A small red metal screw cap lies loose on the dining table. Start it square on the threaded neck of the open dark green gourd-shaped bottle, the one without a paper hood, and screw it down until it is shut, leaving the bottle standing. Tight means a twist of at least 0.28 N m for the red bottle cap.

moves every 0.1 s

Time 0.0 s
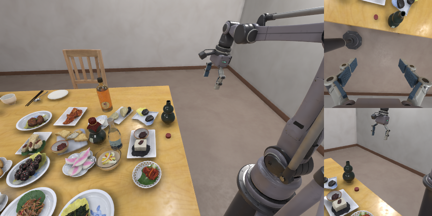C536 R557584416486599505480492598106

R500500500500500500460
R497502499500497500460
R491505499501493499460
R479511497502484498462
R465519495503472497500
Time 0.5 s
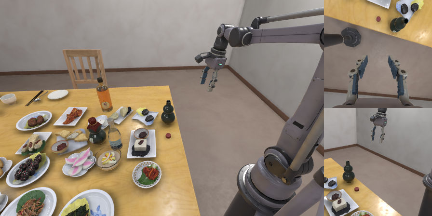C536 R553587415487599505468491594058

R455528493504463496500
R449535492504457496500
R448541492503453496500
R452545493503453496500
R456549493503453496500
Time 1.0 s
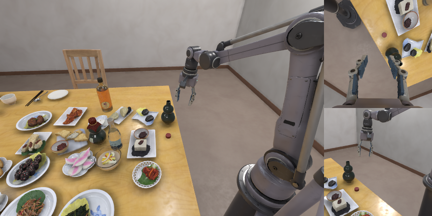C536 R525609411493600503407492535058

R461553494502453496500
R467557495501453496500
R474559496501454497500
R481557496501456497500
R488553497500460497500
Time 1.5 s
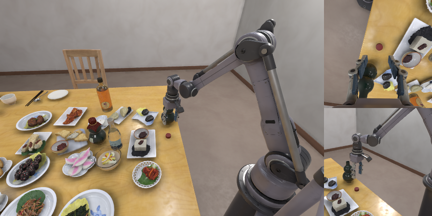C536 R510640409498600501412499453058

R493545499499467498500
R498533500499476499500
R499520500500485499500
R500510500500492500500
R500503500500497500500
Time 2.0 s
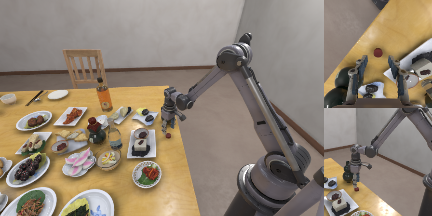C536 R509653409500600500432500426058

R500501500
hold
hold
R500499500
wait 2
R500501500
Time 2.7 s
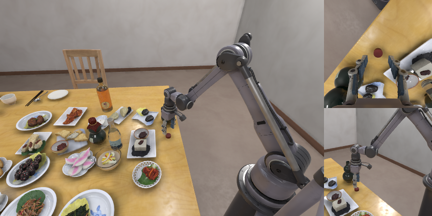C536 R509653409500600500432500426058

R500505500
R500511500
R500516499
R500518499500500500486
R500514500
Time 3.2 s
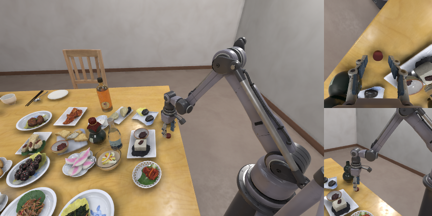C536 R509660408500600500432500426057

R500508500
R500504500
hold
hold
R500500500500500500460
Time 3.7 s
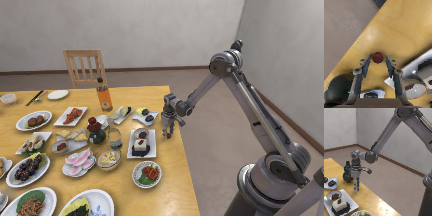C536 R509662408500600500432500426044

R500500500500500500460
R500500500500500500461
hold
hold
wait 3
R500496500500496500500
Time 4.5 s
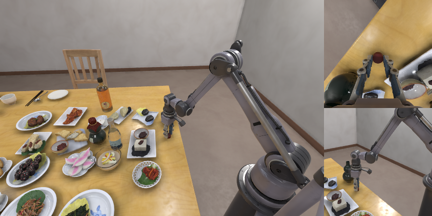C536 R509662408500600500432500426030

R500490500500491500500
R500478501500481500500
R500467502500471500500
R500457503500462500500
R500449506500454500500
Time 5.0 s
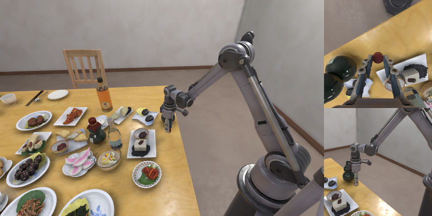C536 R509648409500600500468500405030

R500446510500450500500
R500446515501450500500
R500448521501450500500
R500451527500449500500
R501459535500451500500
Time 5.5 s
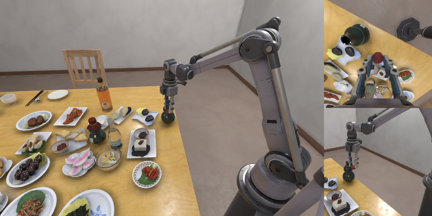C536 R509620418500600499557499418030

R501468541501453501500
R500479541501458501500
R500488538501464500500
R500495530501473500500
R501499521501482500500
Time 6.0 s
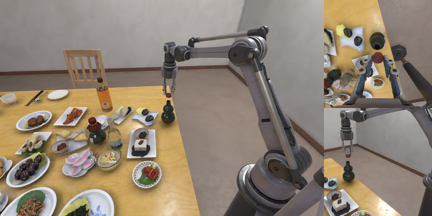C536 R509609437500600500597500475030

R500501512500489500500
R500501506500495500500
hold
hold
hold
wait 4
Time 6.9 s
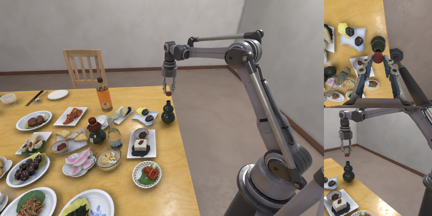C536 R509609441500600500599500485030

R500502500
R500506500
R501511499
R501515499
R501517499
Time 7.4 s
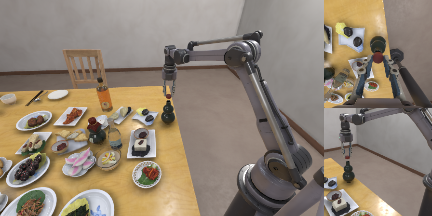C536 R509615441500600500599500485030

R500517499
R500512499
R500508500
R500506500
R500506500
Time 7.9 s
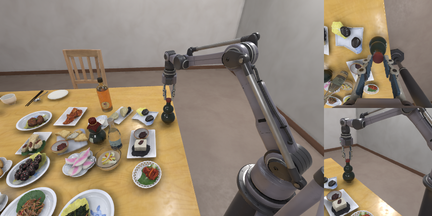C536 R509620440500600500599500485030

R500505500
R500504500
hold
R500501500
hold
hold
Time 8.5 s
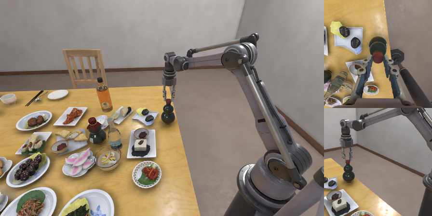C536 R509622440500600500599500485030

R500502500
R500504500
R500505500500503500500
R500505500500508500500
R500507500500516500500
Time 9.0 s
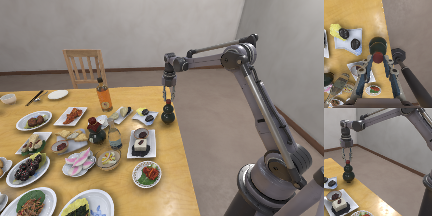C536 R509622441500600500597500477030

R500508500500524500500
R500508500500533500500
R500509499500541500500
R500509499500548500500
R500509499500554500500
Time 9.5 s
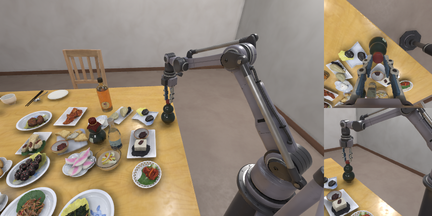C536 R509623441500600500558500419030

R500509500500556500500
R500509500500557500500
R500509500500557500500
R500509500500558500500
R500509500500557500500
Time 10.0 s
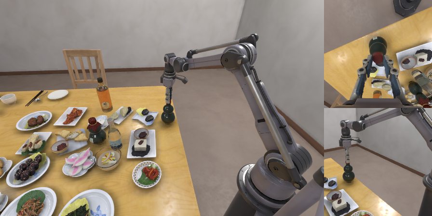C536 R509623440500600500459500409030

R500509500500557500500
R500509500500557500500
R500510500500558500500
R500510500500557500500
R500511500500557500500
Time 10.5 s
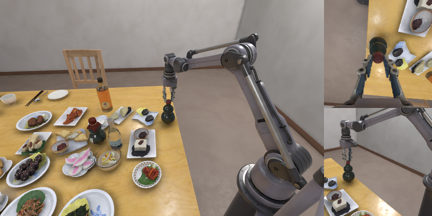C536 R509623440500600500402500479030

R500512500499558500500
R500513500499558501500
R500514500500558501500
R501515500499558500500
R501515500499558500500
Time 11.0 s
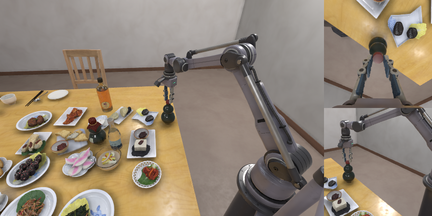C536 R509623440500600500442500581030

R501516500500558501500
R501516500500557501500
R501516500499555500500
R501516500499547500500
R501516500500536500500
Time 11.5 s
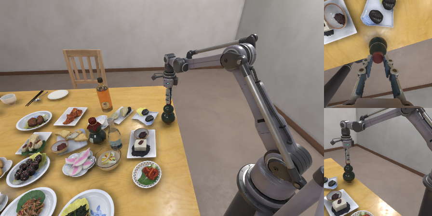C537 R513623443500600500531500595030

R500516500500524501500
R499516500500515501500
hold
hold
hold
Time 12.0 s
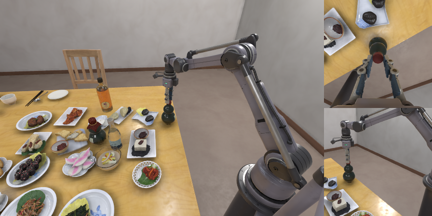C537 R513623443500600500547500588030

R499511501
R499506501
R499503501
R499501501500501500522
R499500501
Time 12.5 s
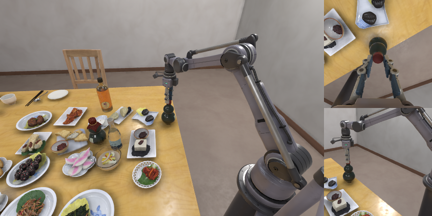C536 R509623440500600500548500588030

hold
hold
R500499500500500501528
R500493500
R500485500
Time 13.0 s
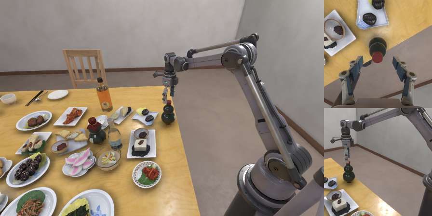C536 R509621440499600500549500587080

R500472500
R500462500
R500458500
R500459500
R500469500
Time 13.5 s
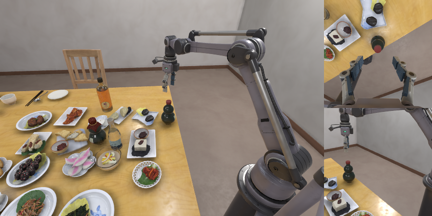C536 R509601440500600500549500587080

R500483500
R500493500
R500498500
hold
hold
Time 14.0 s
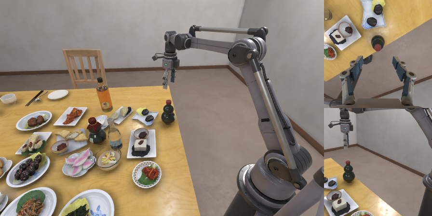C536 R509598440499600500549500587080

hold
hold
hold
hold
hold
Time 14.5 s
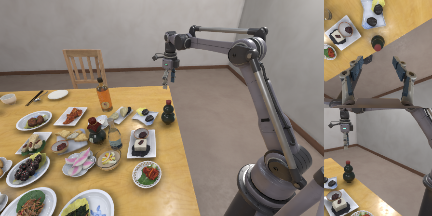C536 R509598440499600500549500587080

done
